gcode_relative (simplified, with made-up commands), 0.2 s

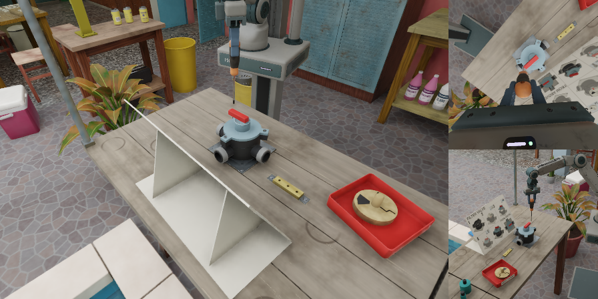R 583 226 320, 0 -1 -100, 79 62 0, 30. Camera 1201 613 581, -63 -44 -65, -55 83 -3

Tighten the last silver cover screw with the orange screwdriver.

G91 G1 X-10.6 Y-2.5 Z-5.7 A0.3 B0.5 C22.2 S20.1
